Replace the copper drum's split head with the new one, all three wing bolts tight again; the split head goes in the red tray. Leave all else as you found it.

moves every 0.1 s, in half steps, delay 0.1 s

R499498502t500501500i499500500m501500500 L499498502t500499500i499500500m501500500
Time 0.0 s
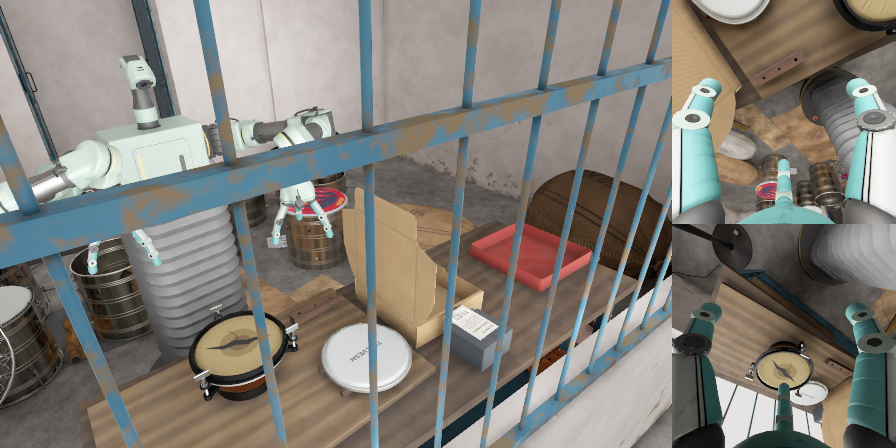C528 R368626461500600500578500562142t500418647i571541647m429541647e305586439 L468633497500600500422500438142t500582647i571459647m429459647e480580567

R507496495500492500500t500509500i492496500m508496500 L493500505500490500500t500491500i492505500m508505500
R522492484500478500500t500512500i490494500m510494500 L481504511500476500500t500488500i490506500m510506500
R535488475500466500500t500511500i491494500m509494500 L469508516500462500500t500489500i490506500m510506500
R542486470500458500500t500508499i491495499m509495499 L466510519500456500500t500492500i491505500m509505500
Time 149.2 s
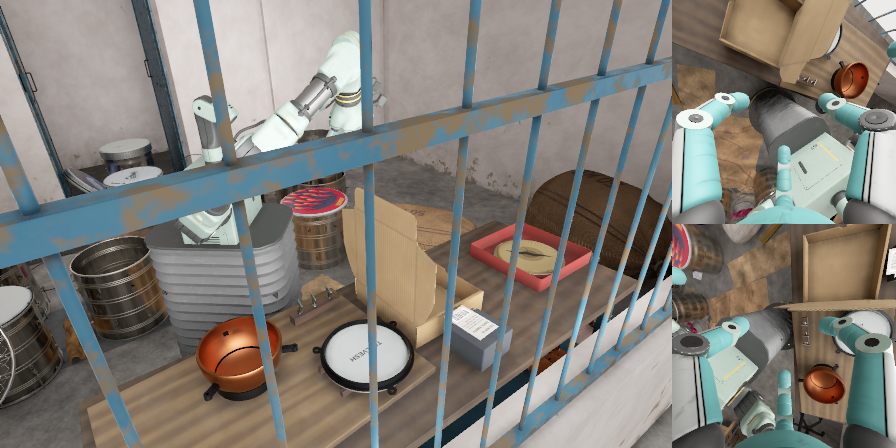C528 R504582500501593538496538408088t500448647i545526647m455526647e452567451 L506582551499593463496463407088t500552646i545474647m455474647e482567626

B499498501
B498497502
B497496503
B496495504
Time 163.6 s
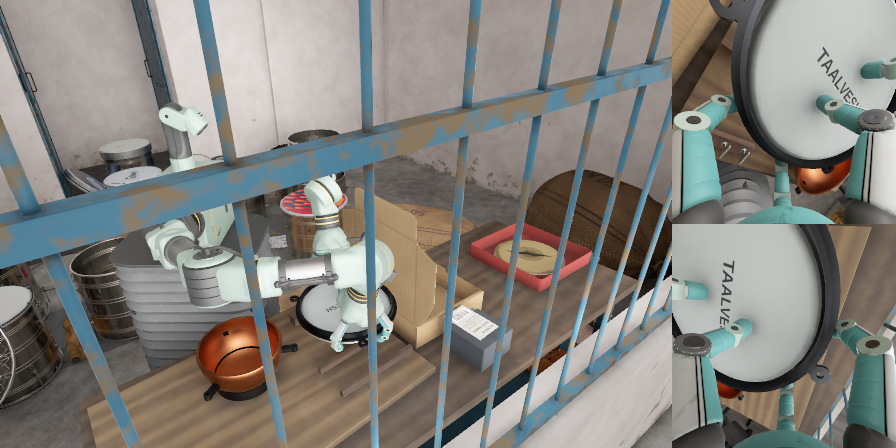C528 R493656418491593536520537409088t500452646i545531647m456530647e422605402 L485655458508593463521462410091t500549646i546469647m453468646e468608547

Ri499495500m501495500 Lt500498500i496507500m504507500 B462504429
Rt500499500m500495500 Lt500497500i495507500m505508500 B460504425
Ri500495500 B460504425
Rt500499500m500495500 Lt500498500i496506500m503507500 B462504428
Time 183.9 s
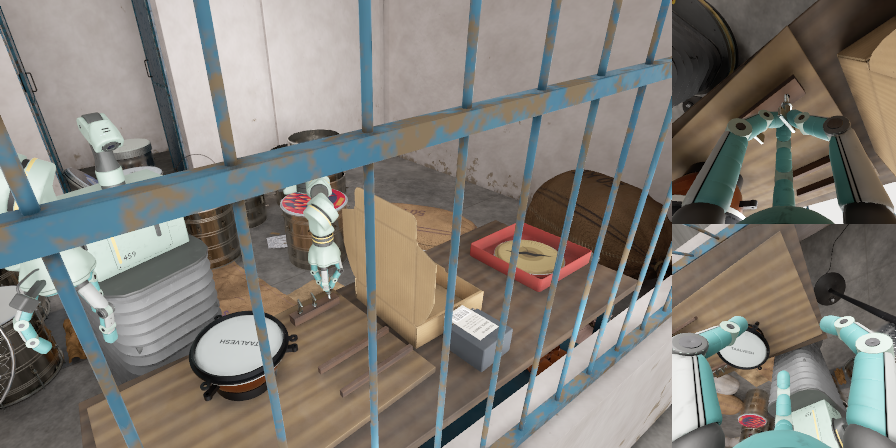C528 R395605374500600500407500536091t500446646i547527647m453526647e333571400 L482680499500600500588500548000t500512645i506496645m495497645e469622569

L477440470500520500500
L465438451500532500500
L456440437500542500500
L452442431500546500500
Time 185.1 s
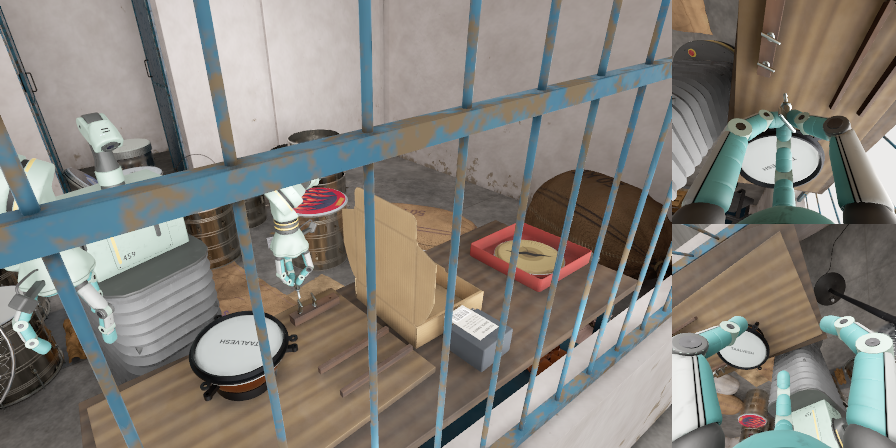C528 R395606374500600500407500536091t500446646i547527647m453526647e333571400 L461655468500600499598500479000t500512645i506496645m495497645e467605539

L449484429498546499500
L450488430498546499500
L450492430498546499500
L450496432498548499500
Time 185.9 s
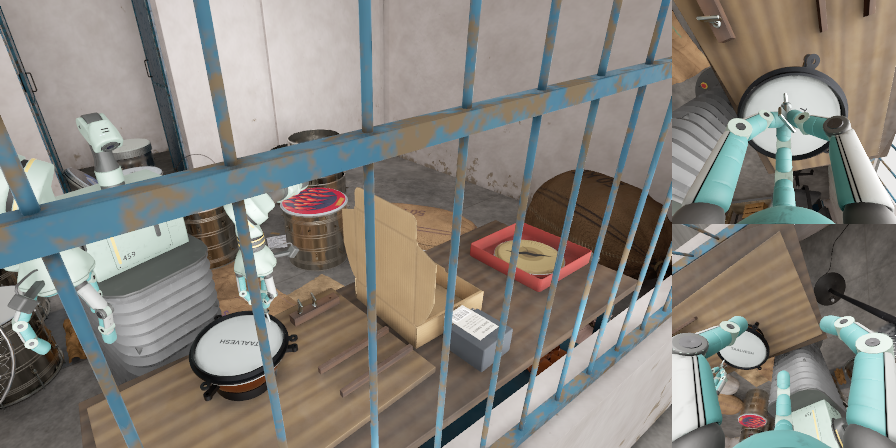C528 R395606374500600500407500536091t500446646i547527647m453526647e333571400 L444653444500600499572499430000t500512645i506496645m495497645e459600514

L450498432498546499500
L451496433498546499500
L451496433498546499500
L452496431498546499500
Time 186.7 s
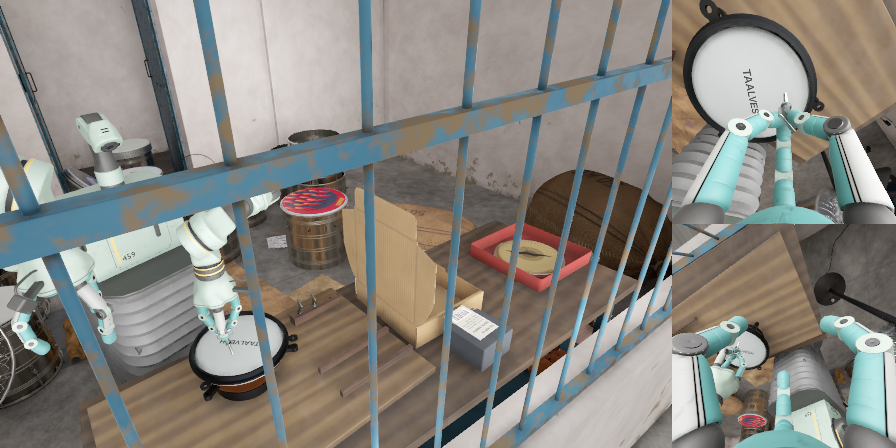C528 R394606373501600500407500536091t500446646i547527647m453526647e333571400 L427653420500600499524499403000t500512645i506496645m495497645e441598490

L451498433498546499500
L456508442498540499500
L468526457498530499500
L481532477498518499500
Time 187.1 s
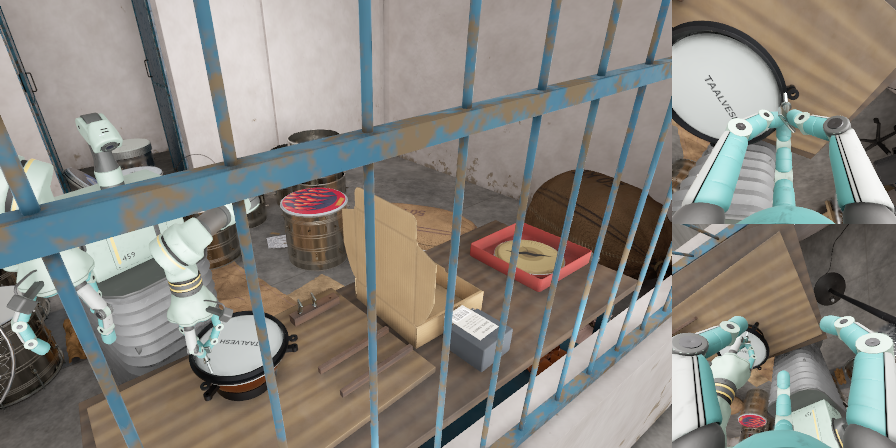C528 R394606373501600500407500536091t500446646i547527647m453526647e333571400 L419655409500600498500498400000t500512645i506496645m495497645e430599480

L493524492
hold
hold
hold
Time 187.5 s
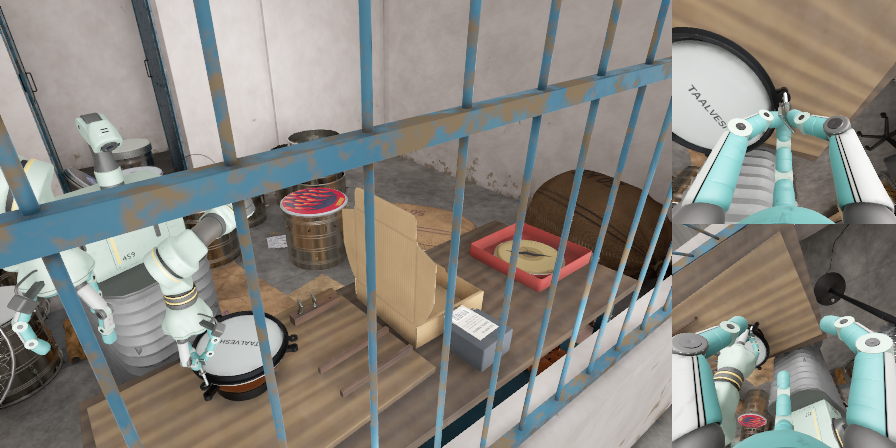C528 R395606374500600500407500536091t500446646i547527647m453526647e333570400 L419658407500600498497498400000t500512645i506496645m495497645e429601479

hold
hold
hold
hold
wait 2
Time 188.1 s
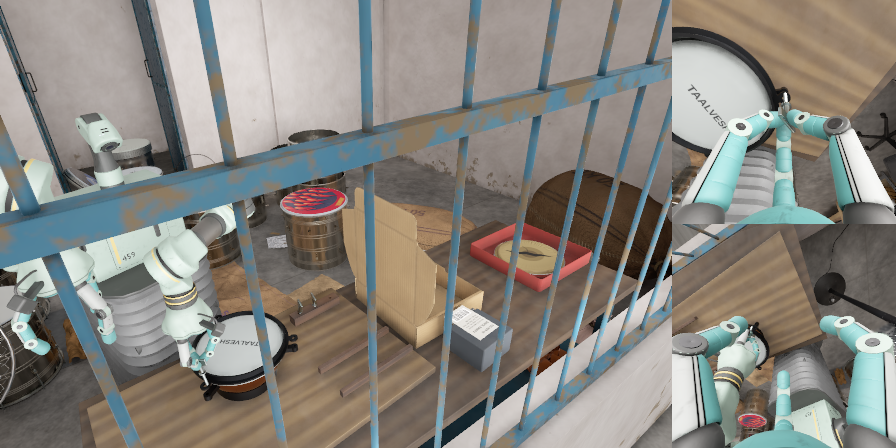C528 R394606374501600500407500536091t500446646i547527647m453526647e333571400 L419658407500600498497498400000t500512645i506496645m495497645e429601479

hold
L501498507
hold
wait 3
L500498504501502503500
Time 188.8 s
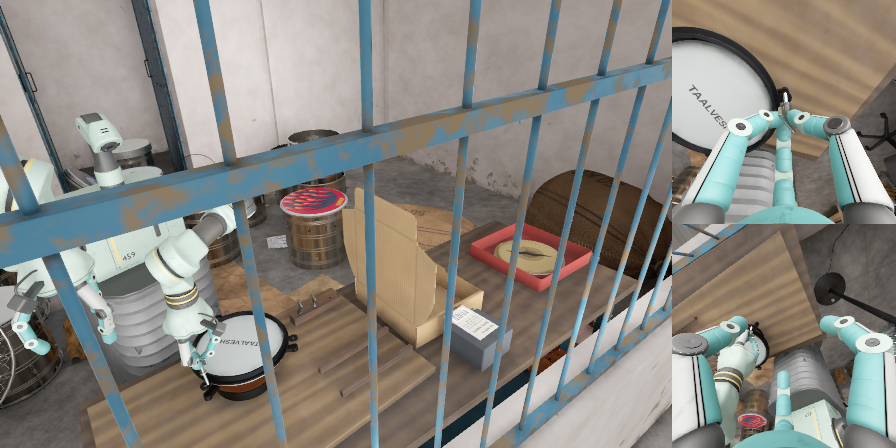C528 R394606374501600500407500536091t500446646i547527647m453526647e333571400 L419658408500600498497498400000t500512645i506496645m495497645e430601479

L500498504504502509500
L502498505508500515500
L502498505511500519500
L502500505508500515500
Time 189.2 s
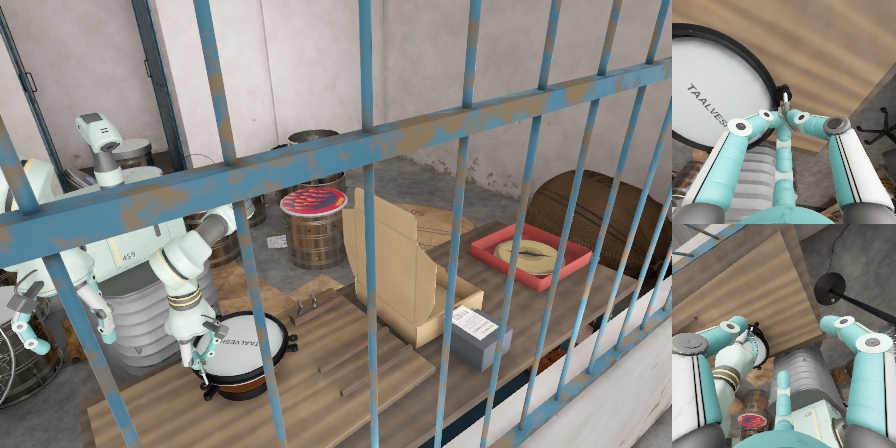C528 R394606374501600500407500536091t500446646i547527647m453526647e333571400 L419658408491600503496502400000t500512645i506496645m495497645e428602478

L499504506
L499506506502500505500
L497508505
L500510504
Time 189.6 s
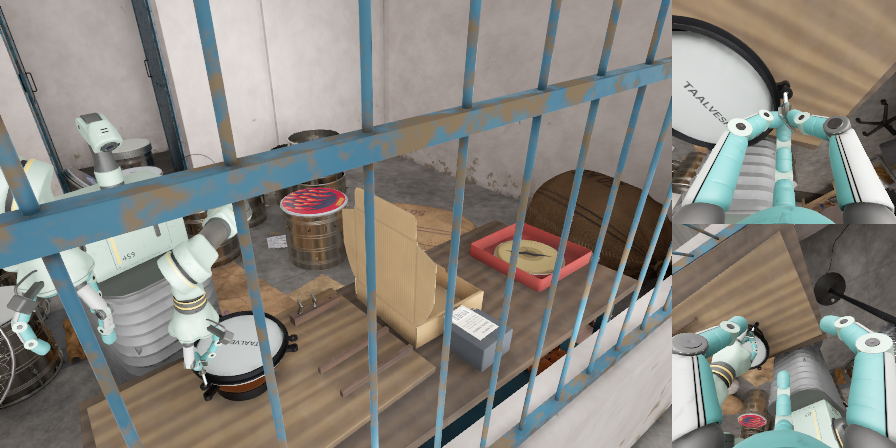C528 R394606374501600500407500536091t500446646i547527647m453526647e333571400 L419660408488599504496504400000t500512645i506496645m495497645e427604477

L498510504
L497510505
L497510505
L499510506
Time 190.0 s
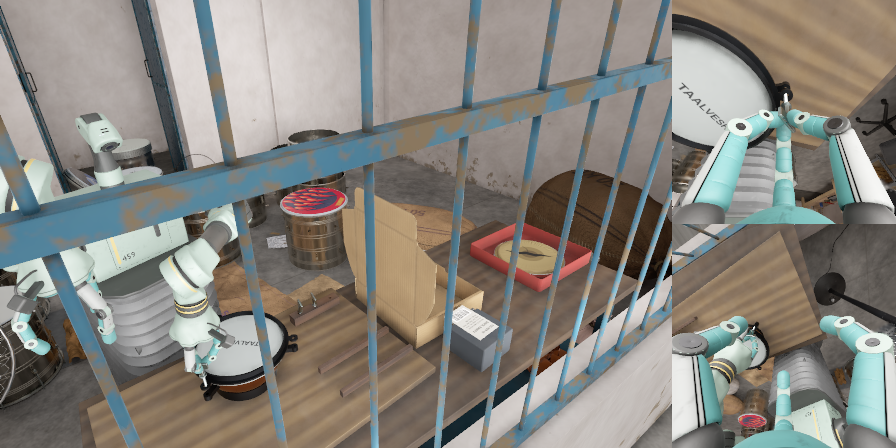C528 R394606374501600500407500536091t500446646i547527647m453526647e333571400 L419662408488599504496504400000t500512645i506496645m495497645e428605477

L499510506
L499510506
L497510505
L498510504
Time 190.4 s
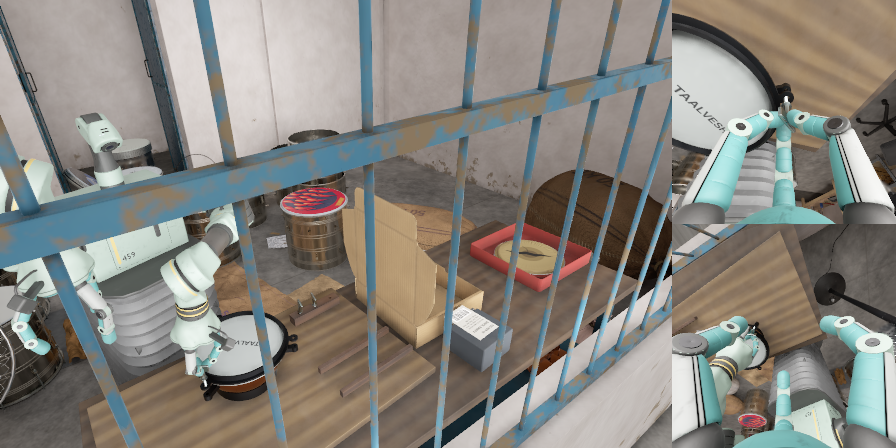C528 R394606374501600500407500536091t500446646i547527647m453526647e333571400 L419664408488599504496504400000t500512645i506496645m495497645e428607477

L498510504
L500510504
L500510504
L500506504
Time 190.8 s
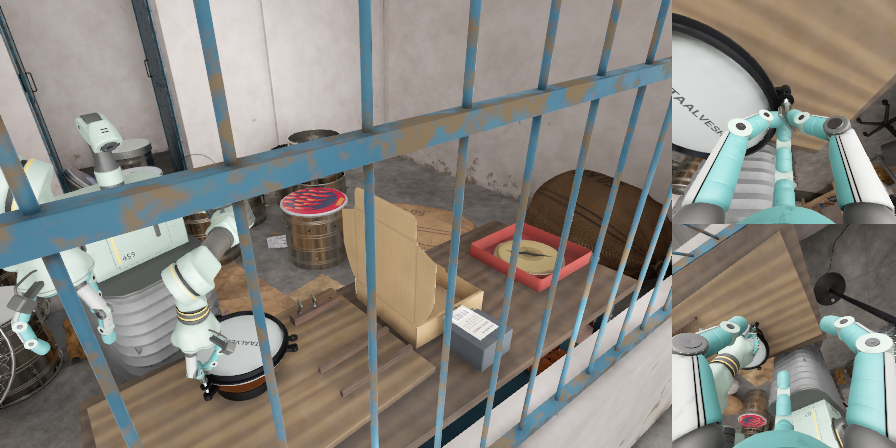C528 R394606374501600500407500536091t500446646i547527647m453526647e333571400 L419666408488599504496504400000t500512645i506496645m495497645e429608477

hold
hold
L499498506
hold
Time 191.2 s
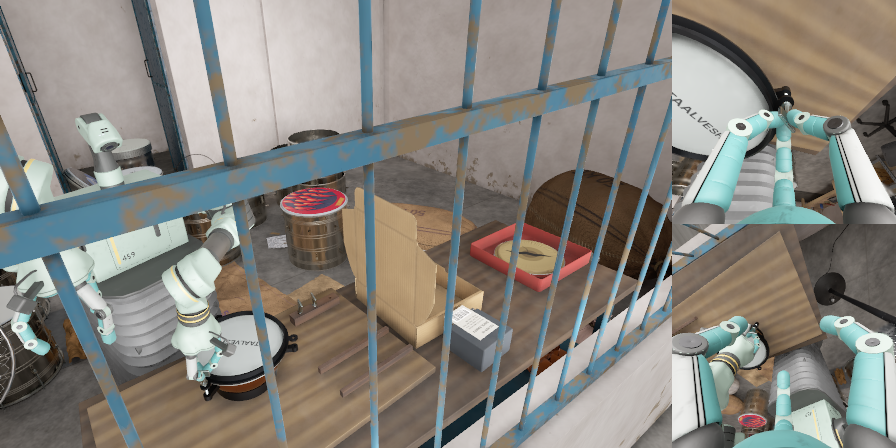C528 R394606374501600500407500536091t500446646i547527647m453526647e333571400 L418667408488599504496504400000t500512646i506497645m495497645e429608477

hold
L500496504
hold
hold
hold
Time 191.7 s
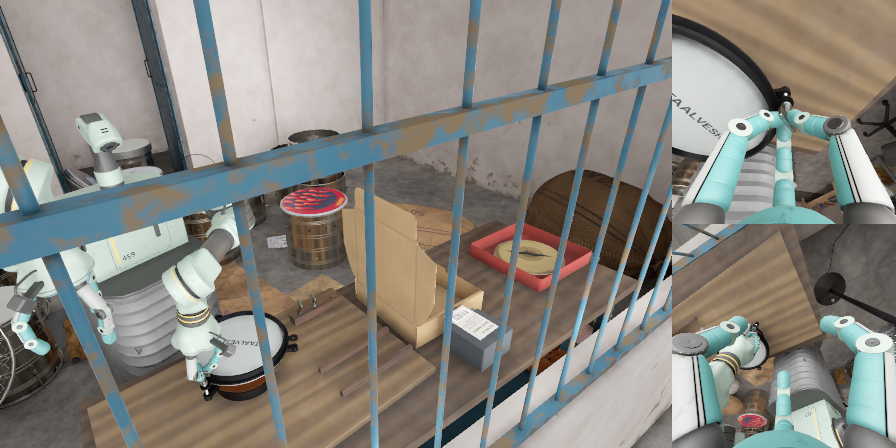C528 R394606374501600500407500536091t500446646i547527647m453526647e333570400 L418667408488599504496504400001t500513646i506496645m495497646e429608477

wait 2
Lt500490495i488507492m512507491
Lt500501500i499500500m501500500
Lt500502500i501499500m499499500
Lt500503500i502499500m498499500
Lt500503499i503499499m497499499
Lt500508500i509496500m490495500
Lt500515500i516491501m483490500
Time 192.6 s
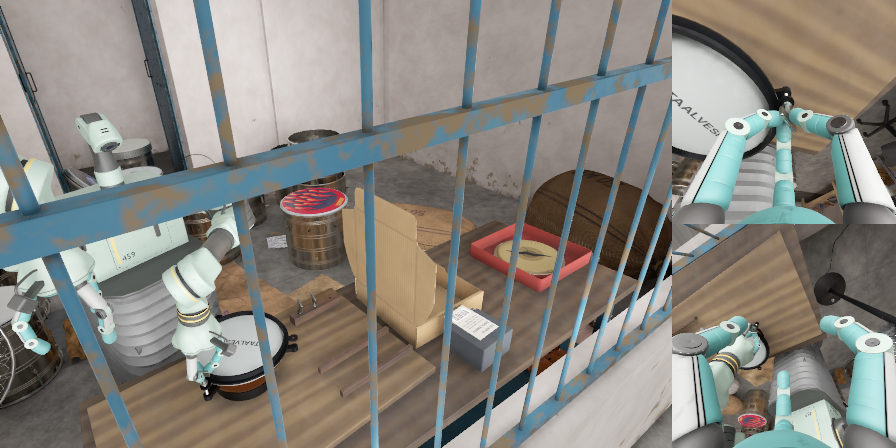C528 R394606374501600500407500536091t500446646i547527647m453526647e333571400 L419667408488599504496504400010t500518646i509494645m491495646e429608477

Lt500511501m484491501
Li511494501
hold
L495498509497500492500
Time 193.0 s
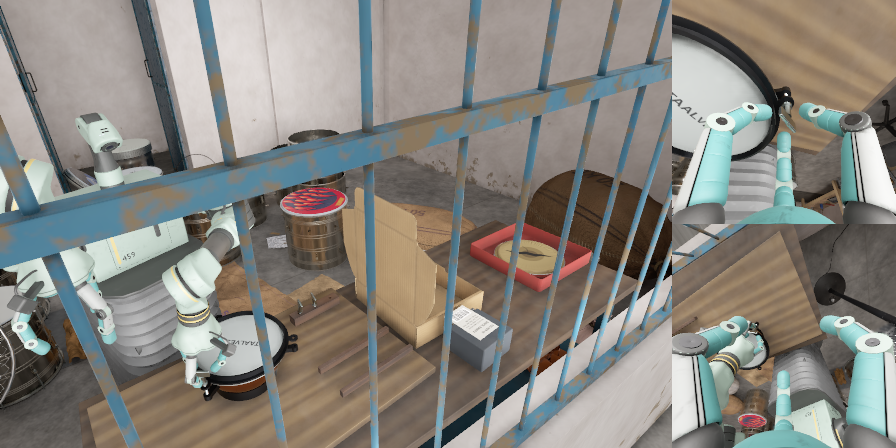C528 R394606374501600500407500536091t500446646i547527647m453526647e333571400 L418667408488599504496504400040t500529646i524486646m476486647e429608477

L490496515492500480500
L485494521490500475500
L482492527
L481494528
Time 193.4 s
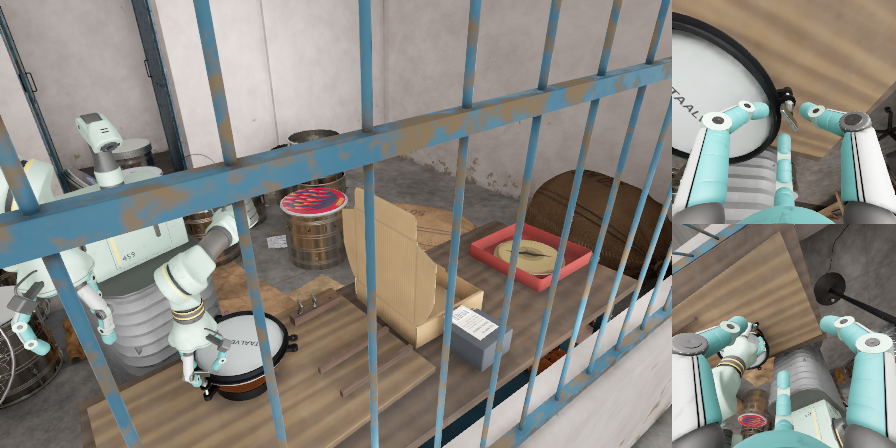C528 R394606374501600500407500536091t500446646i547527647m453526647e333571400 L417666410499600500496500400041t500529647i525486646m475486647e432606480

L485496526
L488498528
L492498534
L501498538t500497499
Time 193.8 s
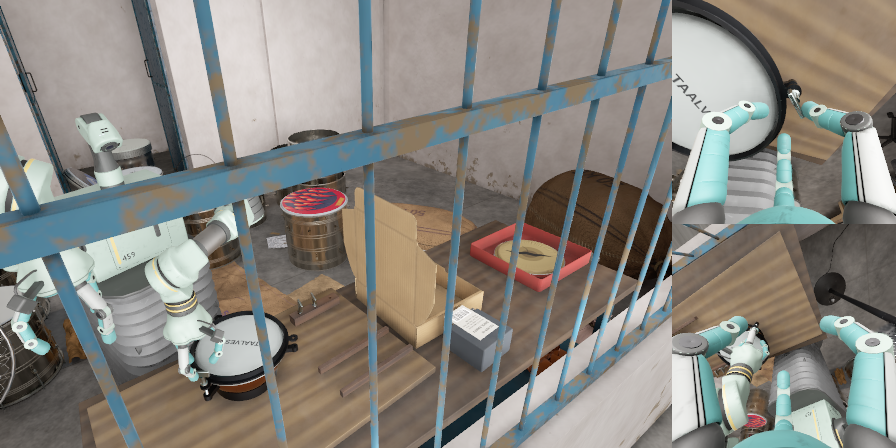C528 R394606373501600500407500536091t500446646i547527647m453526647e333571400 L415666414500600499496499400044t500532647i525486646m475486647e435605483

L512498538t500495499
L525498531
L535498520t500494499
L538498504
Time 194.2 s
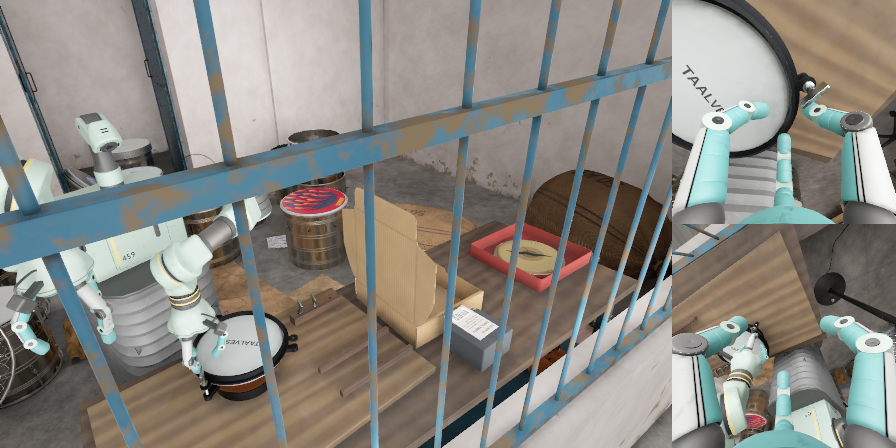C528 R394605374501600500407501536091t500446646i547527647m453526647e333570400 L418666419500600499496499400041t500529647i525486646m475486647e440604487

L539498490t500497499
L530498477
L516498468t500501500
L502500465t500503501
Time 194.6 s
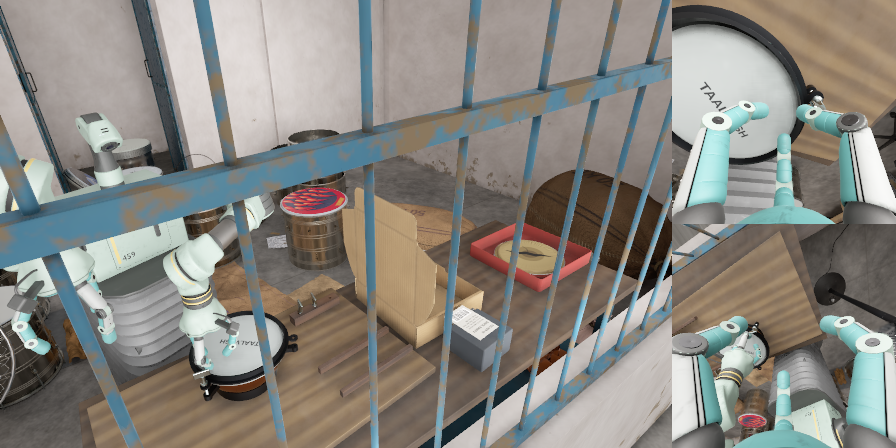C528 R394606374501600500407500536091t500446646i547527647m453526647e333571400 L423666416499600500496500400038t500524645i525486646m475486647e438605485

L485500468t500504501
L474500476t500506501
L464498486t500507502
L460498500t500507502
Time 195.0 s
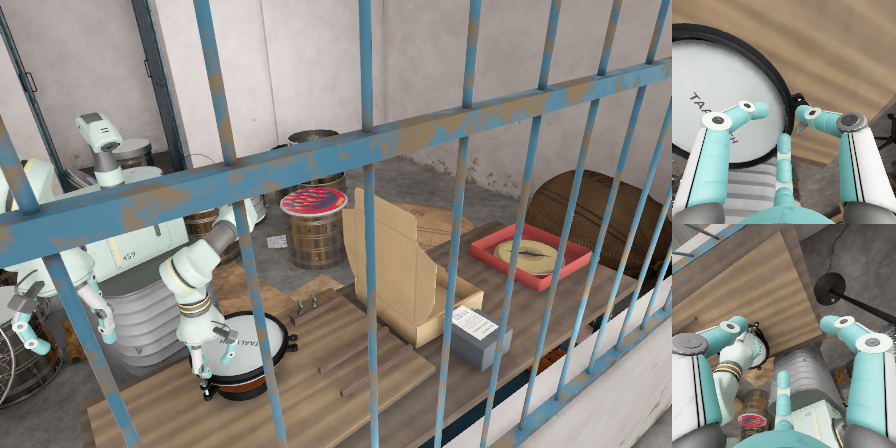C528 R395606374500600500407500536091t500446646i547527647m453526647e333571400 L420667411500600500497500400040t500526646i525486646m475486647e433605481

L460498513
L466498527t500503501
L476496537
L492496543t500498500
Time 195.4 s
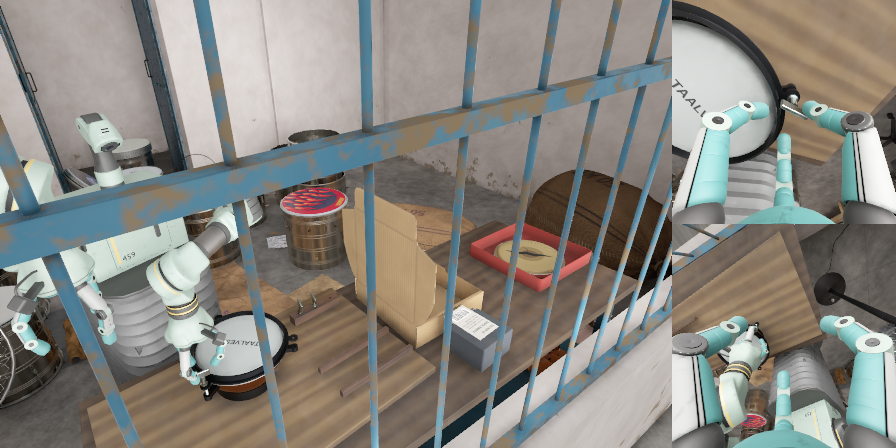C528 R394606373501600500407500536091t500446646i547527647m453526647e333570400 L415667413500600500496500400045t500534648i525486646m475486647e435605482

L508498542t500496499
L522498536t500494498
L533498524t500493498
L539498511t500492498
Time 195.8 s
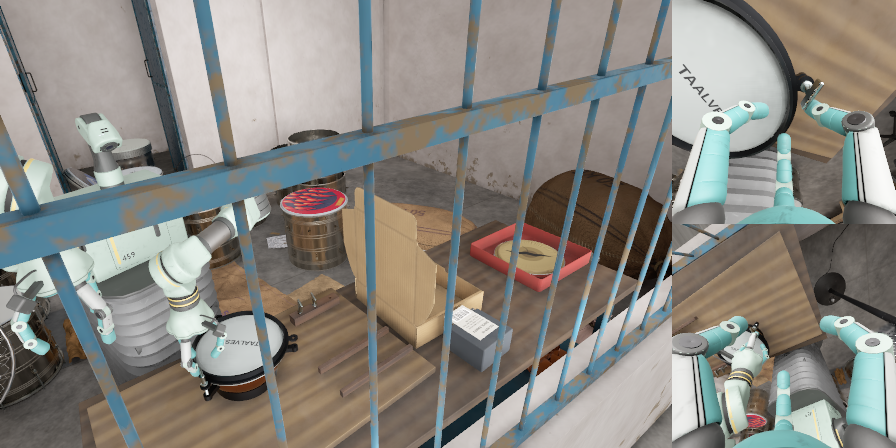C528 R394606374501600500407500536091t500446646i547527647m453526647e333570400 L416667419500600500496500400044t500533647i525486646m475486647e440604486

L540498496t500494499
L534498481
L523498472
L508498466
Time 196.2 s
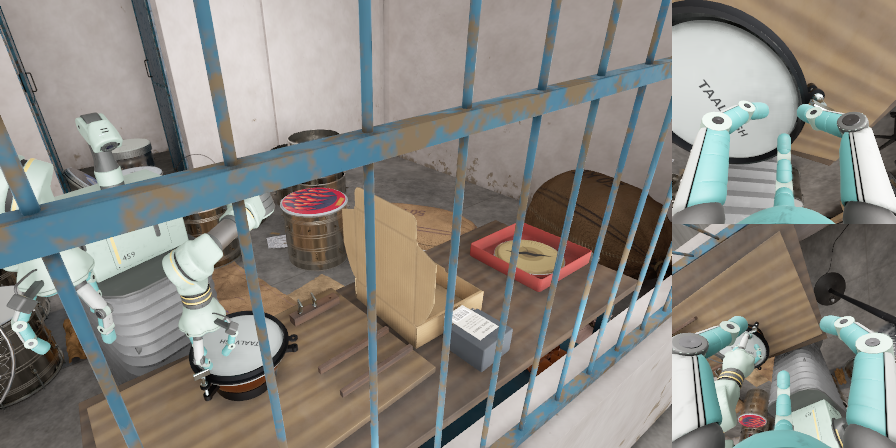C528 R394606374501600500407500536091t500446646i547527647m453526647e333571400 L423667417499600500496500400038t500524645i525486646m475486647e439604486

L493498465t500503501
L481500472t500505501
L468500479t500506501
L462500494t500507502
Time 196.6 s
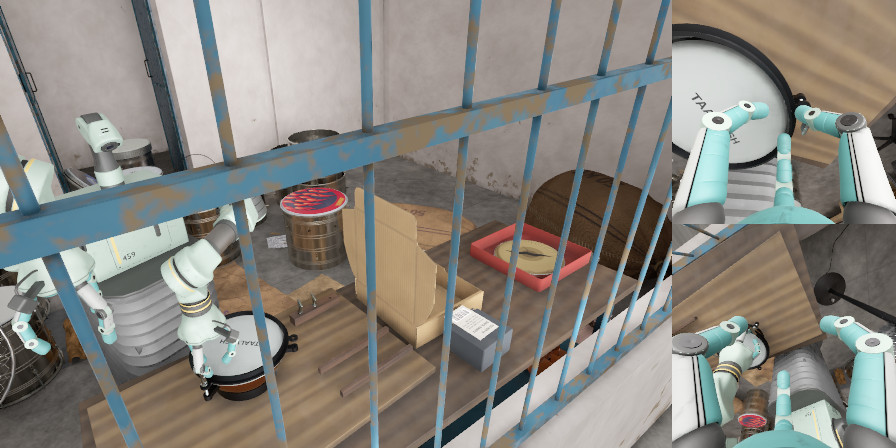C528 R394606374501600500407500536091t500446646i547527647m453526647e333571400 L422667412500600500497500400038t500524645i525486646m475486647e434605481

L458498508t500506502
L461496523t500505501
L469496534
L484496539t500499500
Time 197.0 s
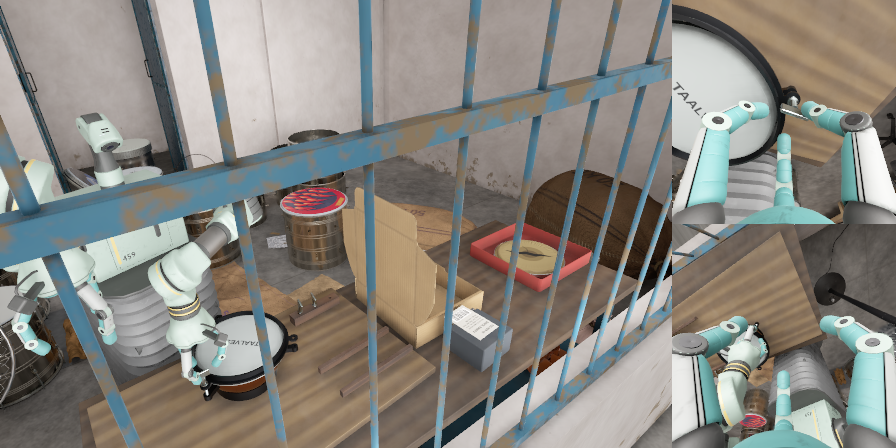C528 R394606373501600500407500536091t500446646i547527647m453526647e333570400 L416667412500600500497500400044t500533648i525486646m475486647e434605481

L501498543t500496499
L517498538t500495499
L529498531t500493499
L537498516t500492498
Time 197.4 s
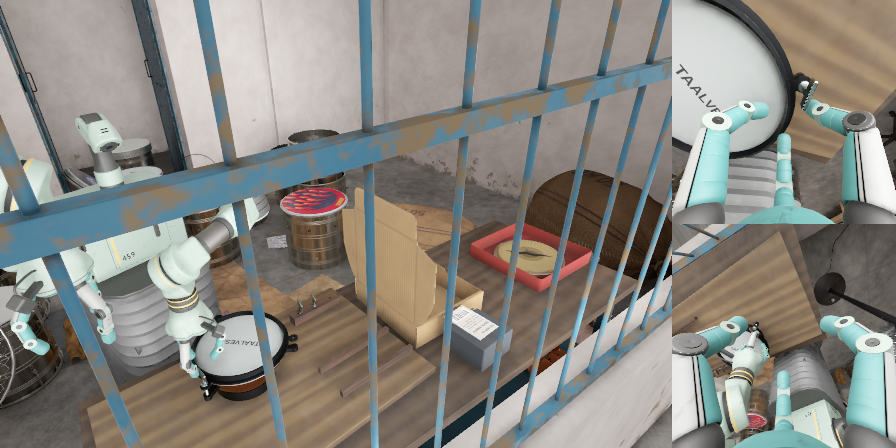C528 R394606374501600500407500536091t500446646i547527647m453526647e333570400 L416667418500600500496500400044t500533647i525486646m475486647e439604486

L539498502
L538498488t500495499
L530498477t500498500
L515500470t500500501
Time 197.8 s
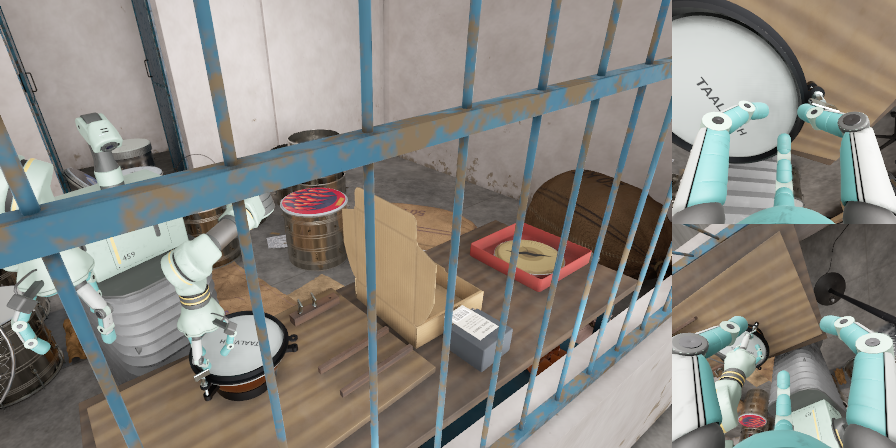C528 R394606374501600500407500536091t500446646i547527647m453526647e333571400 L422667417499600500496500400038t500524645i525486646m475486647e439604486

L499500466t500503501
L485500468t500505501
L472500475t500506501
L464498486t500508502
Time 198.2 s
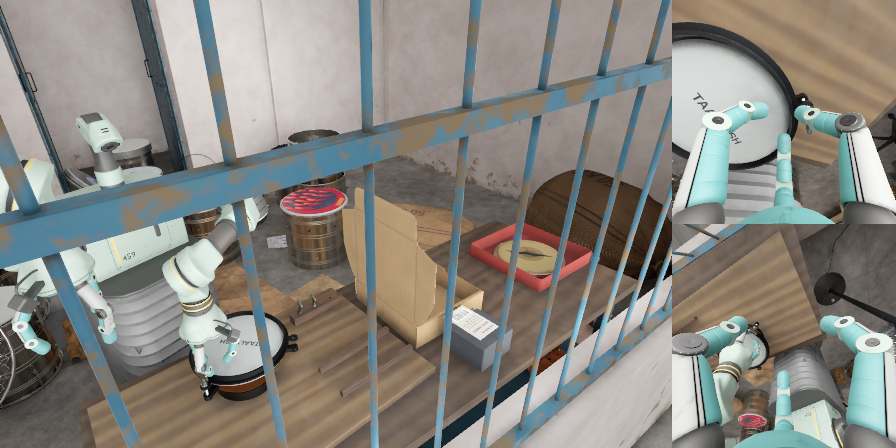C528 R394606374501600500407500536091t500446646i547527647m453526647e333571400 L422667412499600500496500400038t500523645i525486646m475486647e434605481

L460498500t500508502
L461496516e501506498
L465496529t500503501e513506509
L478498538
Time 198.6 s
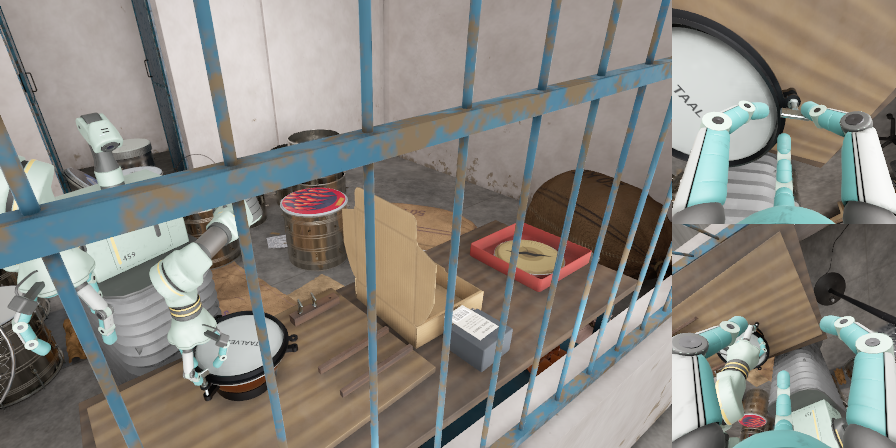C528 R394606373501600500407500536091t500446646i547527647m453526647e333571400 L416667411500600500497500400044t500533647i525486646m475486647e434605481

L494498542500500500500t500498499
L509498540t500496499
L523498534t500494498
L531498523t500492498
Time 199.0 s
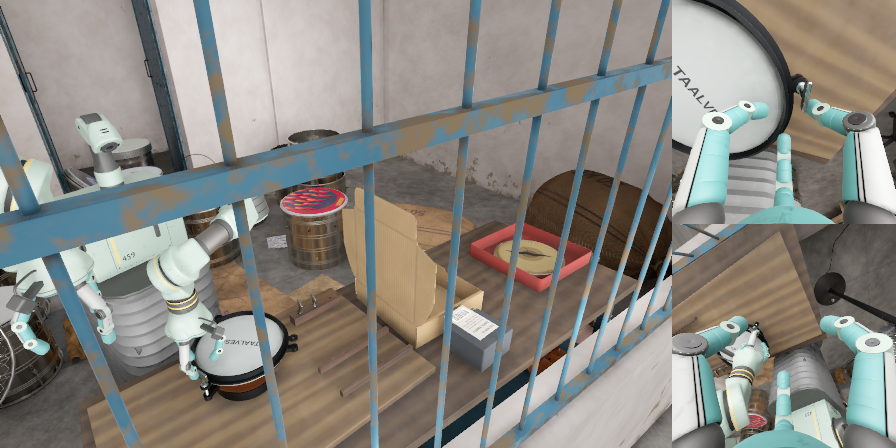C528 R394606374501600500407500536091t500446646i547527647m453526647e333571400 L415667417500600500496500400046t500535648i525486646m475486647e439605485

L539498511t500492498
L539498495t500494499
L536498482
L523498472
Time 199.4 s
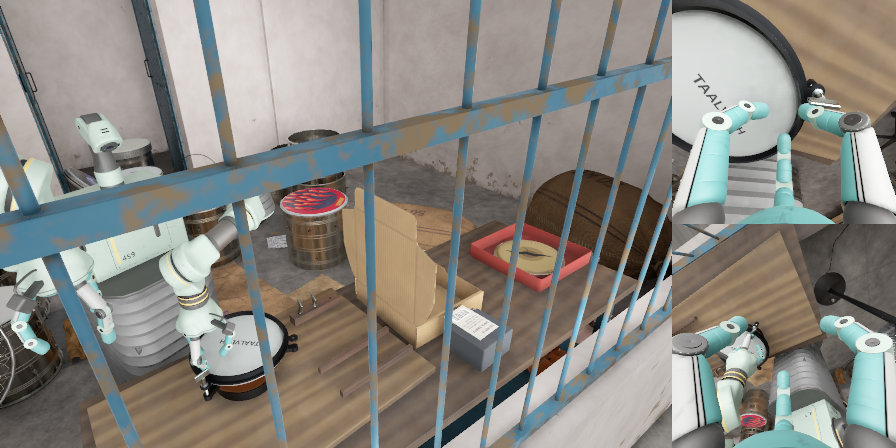C528 R394605374501600500407500536091t500446646i547527647m453526647e333571400 L422667418500600500496500400039t500525645i525486646m475486647e440605486

L508498466
L490498466t500503501
L479498471t500505501
L469498482t500506502
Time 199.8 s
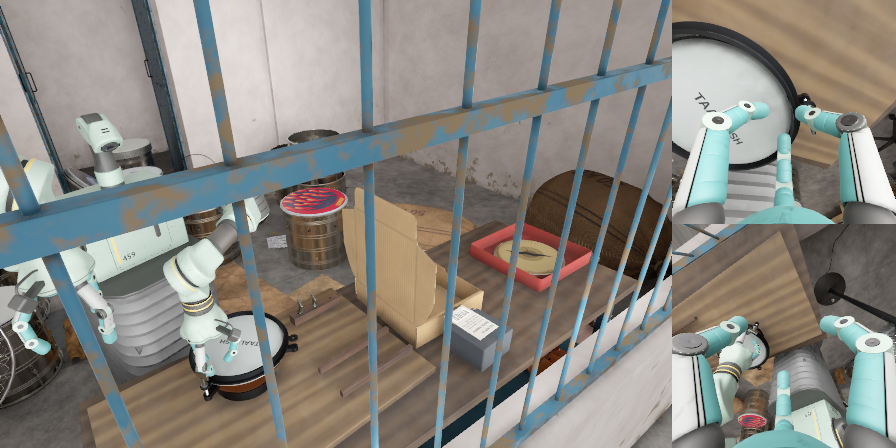C528 R394606374501600500407500536091t500446646i547527647m453526647e333571400 L422667412500600500497500400038t500523645i525486646m475486647e435606482

L462498494t500507502
L462498508t500506502
L467498517t500505501
L477500515
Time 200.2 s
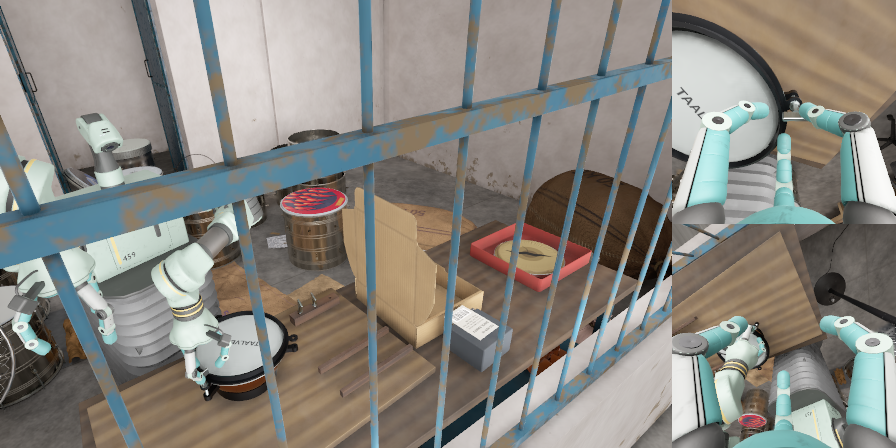C528 R395606373500600500407500536091t500446646i547527647m453526647e333571400 L417667411500600500497500400043t500531647i525486646m475486647e433605481

L490502502t500499500
L501506489t500497499
L507510481t500496499
L508510484t500497499
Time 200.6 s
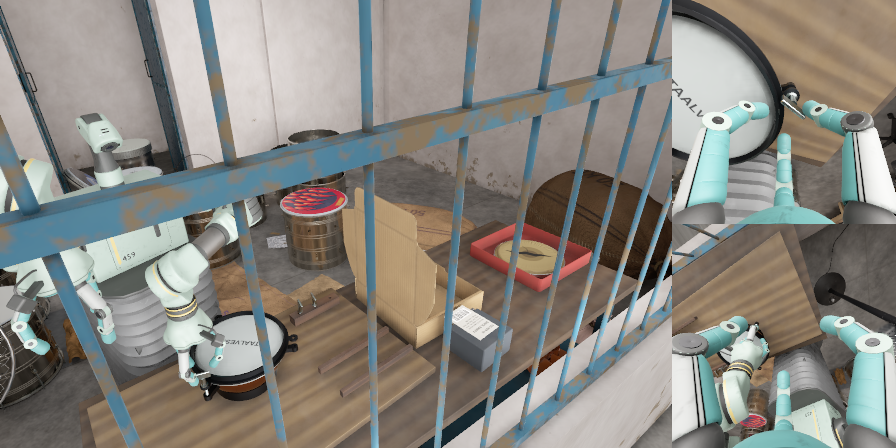C528 R394605374501600500407501536091t500446646i547527647m453526647e333571400 L416668411500600500497500400043t500531647i525486646m475486647e432606479

hold
hold
hold
hold
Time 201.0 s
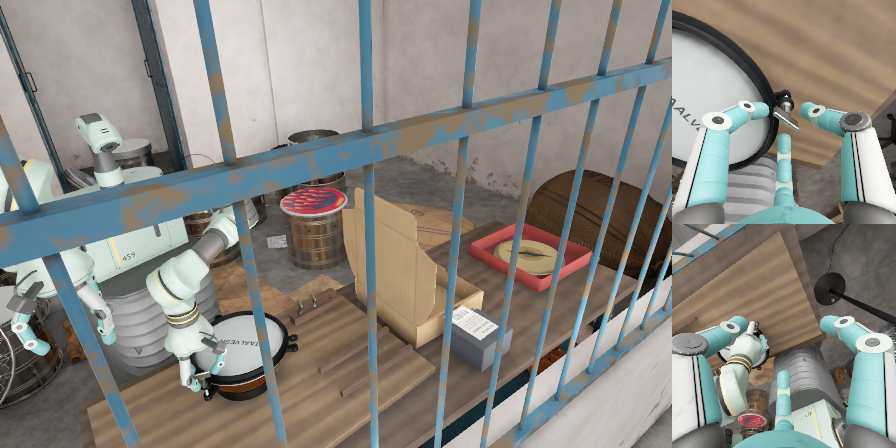C528 R394606374501600500407500536091t500446646i547527647m453526647e333571400 L417670409500600500496500400042t500529647i525486646m475486647e431607478

L499480502t500495500i496502500m504502500
L501464503
L503446508500496500500t500495500m504502500
L508444520500488500500t500497499i497502499m504502499
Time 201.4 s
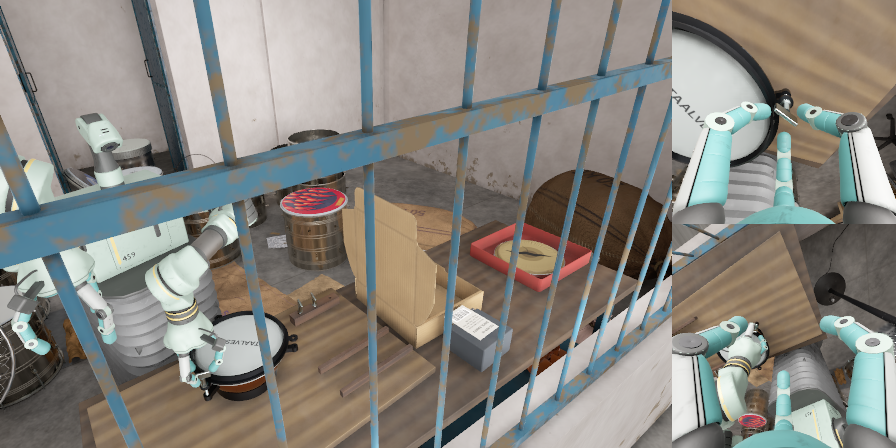C528 R394606374501600500407500536091t500446646i547527647m453526647e333571400 L417665409500600500497500400034t500525647i522488646m478487647e430604479

L521456538500476500500t500491496i489506495m512507495
L531474554500464500500t500496498i496502498m505503498
L539490565500456500500t500490497i488507495m512507495
L542496568500452500500t500505503i505497503m495497503
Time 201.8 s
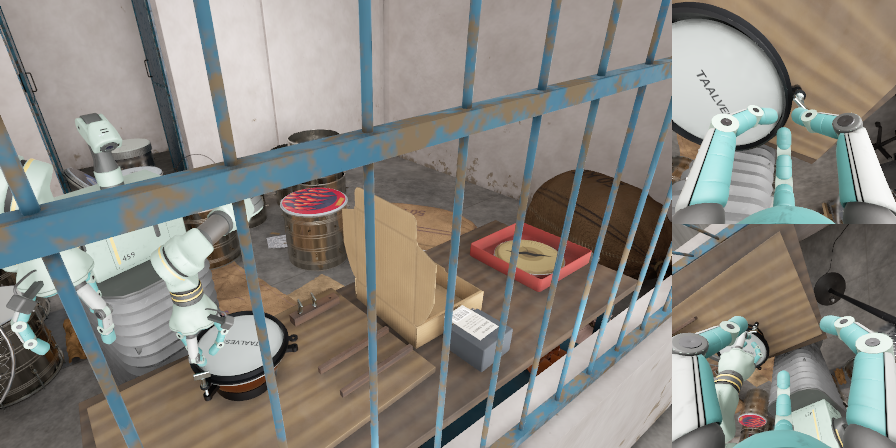C528 R394606374501600500407500536091t500446646i547527647m453526647e333571401 L421660416500600500515500401018t500518644i515492643m486492644e437600485

L542498568500452500500t500505503e559510555
L540498567500452500500
L540498567500452500500
L539498569500452500500
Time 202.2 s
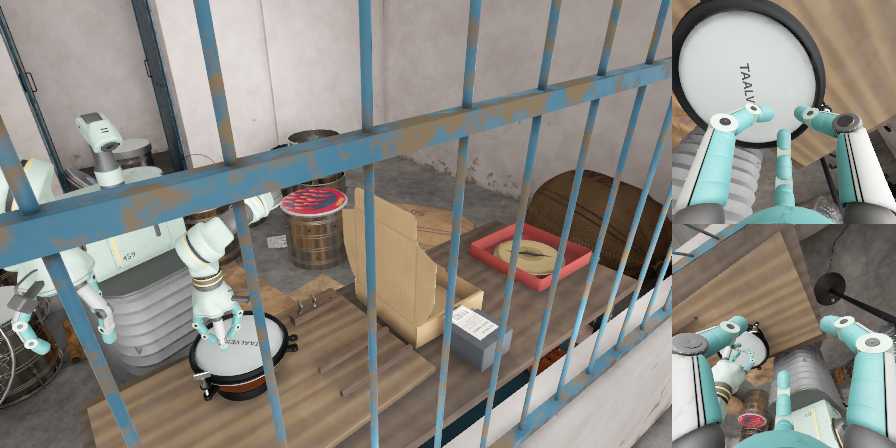C528 R394606374501600500407500536091t500446646i547527647m453526647e333570400 L429660427500600500542499409028t500523647i519489646m481489647e447601495

L540498567500452500500
L540498567500452500500
L540498567500452500500
L540498567502452501500
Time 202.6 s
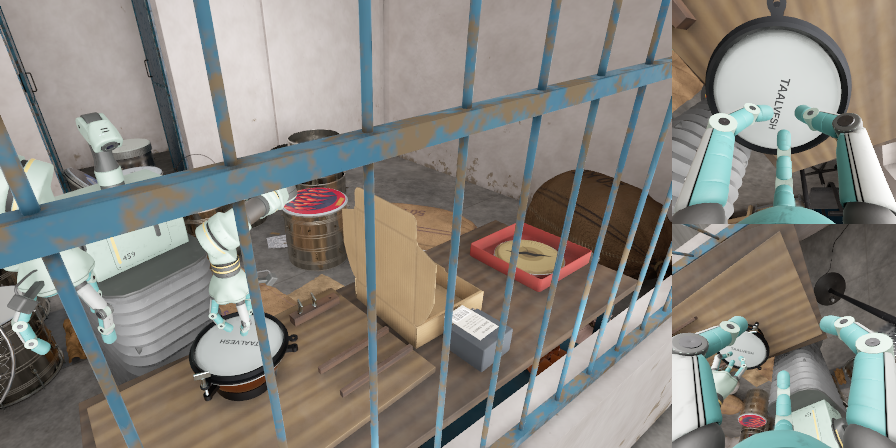C528 R394606374501600500407500536091t500446646i547527647m453526647e333571400 L436660439501600499568499427029t500523647i520489646m481489647e455602506

L540498567502452501500
L540498567502452501500
L542498568500452500500
L540498567500452500500
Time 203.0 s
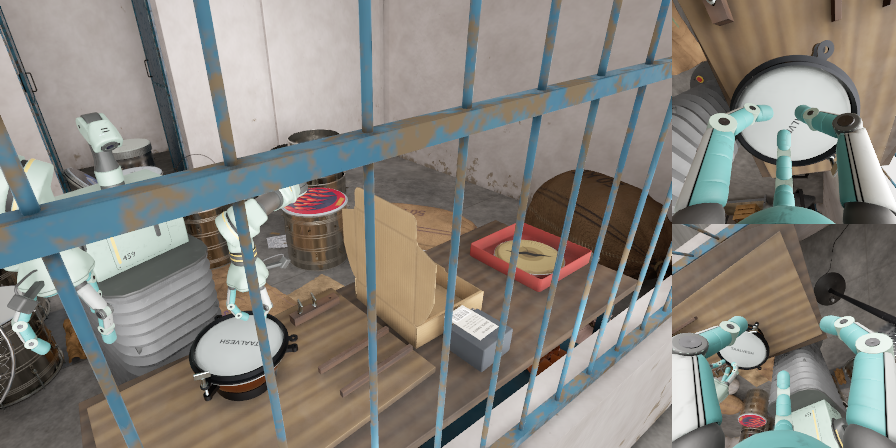C528 R394606374501600500407500536091t500446646i547527647m453526647e333571400 L443660449500600500584500446029t500523647i520489646m481489647e461603517

L540498567500452500500
L540498567500452500500
L540498567500452500500
L541500566500454500500
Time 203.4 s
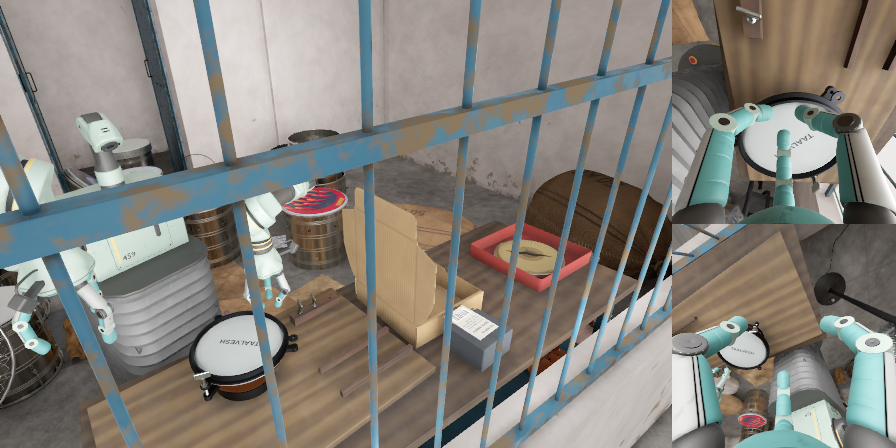C528 R395606374501600500407500536091t500446646i547527647m453526647e333571400 L450660460500600500596500472029t500523647i520489646m481489647e465605528

L541504566500454500500
L538506566500452500500
L538510566500452500500
L538514566500452500500
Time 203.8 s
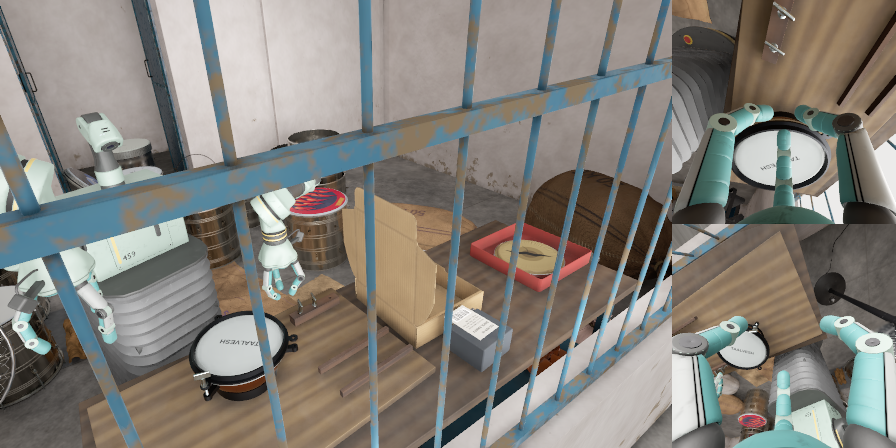C528 R395606374501600500407500536091t500446646i547527647m453526647e333571400 L457661470500600499600500500029t500523647i520489646m481489647e468607540

L541520566500452500500
L541524566500452500500
L539530565500452500500
L539532565500452500500
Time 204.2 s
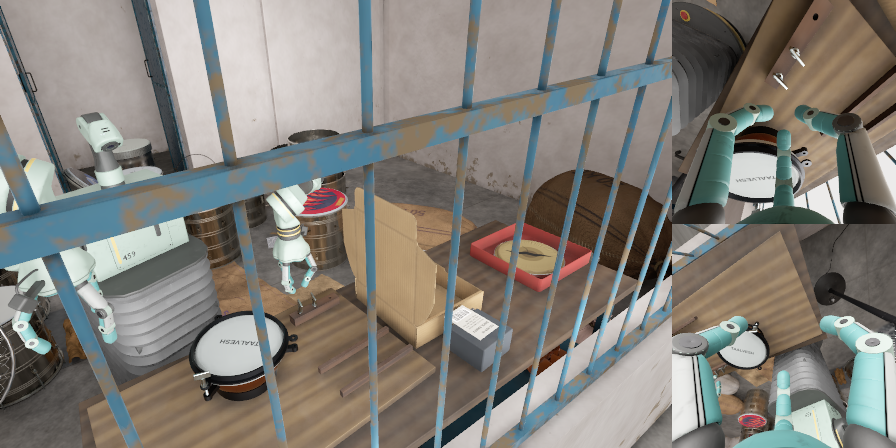C528 R395606374501600500407500536091t500446646i547527647m453526647e333571400 L465666483500600499595500531029t500523647i520489646m481489647e470611552

L539538565502454501500
L537542564500456500500
L528550550500466500500
L517552533500476500500
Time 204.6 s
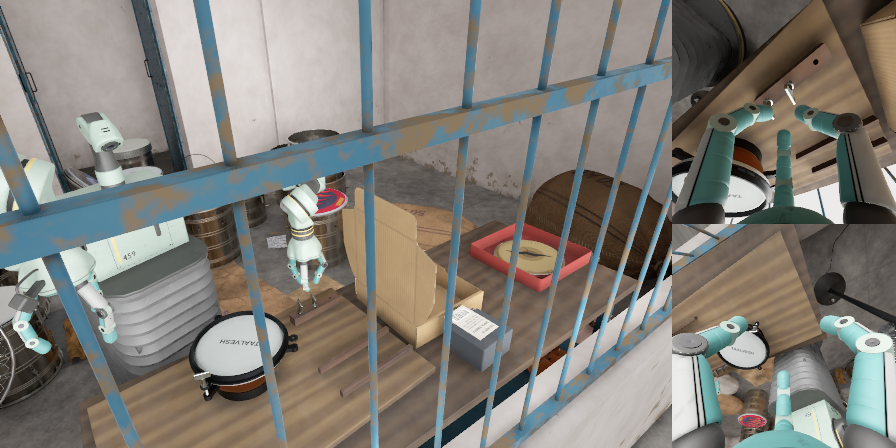C528 R395605374500600500407500536091t500446646i547527647m453526647e333571400 L471673492500600499586500551029t500523647i520489646m481489647e470617563

L506538514
hold
hold
L497498501
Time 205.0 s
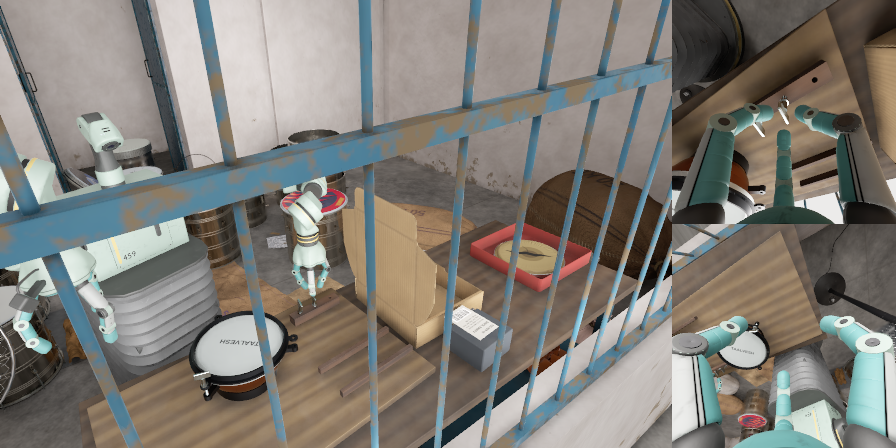C528 R395606374500600500407500536091t500446646i547527647m453526647e333571400 L472678493500600500583500556029t500523647i520489646m481489647e470620564

L497498501
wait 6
L496496498
L497496496
hold
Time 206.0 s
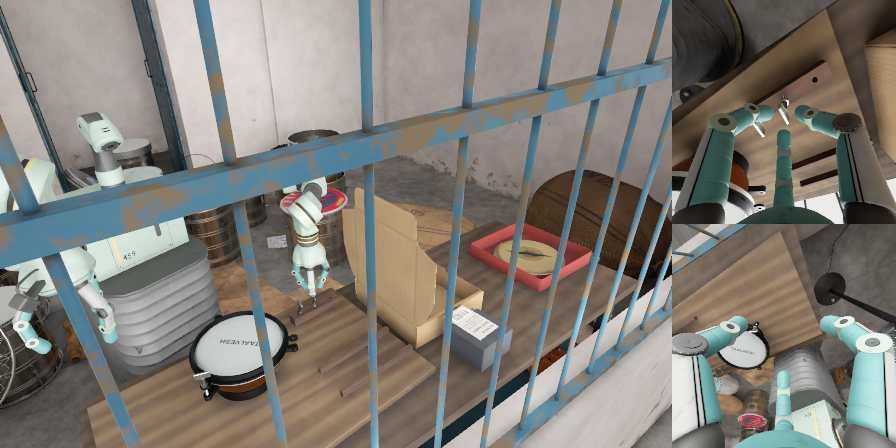C528 R395605374500600500407500536091t500446646i547527647m453526647e333571400 L472678493500600500583500556029t500523647i520489646m481489647e470620564

hold
L497498501
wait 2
L495510497501512498500
L492522494501522498500
